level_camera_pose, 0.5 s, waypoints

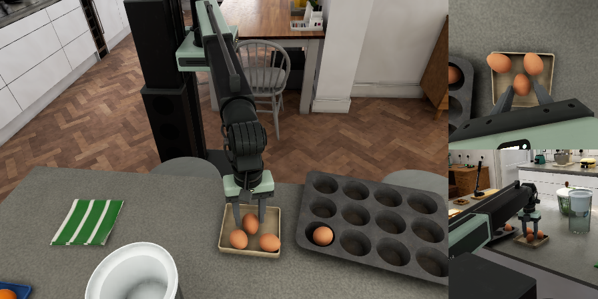R 23 618 440, 1 100 -3, -99 1 -11, 49. Camera 1571, -4 65 76, 100 7 0
R506654360501600497401501489049

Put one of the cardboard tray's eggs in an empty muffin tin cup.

R506655360501600497401501489040
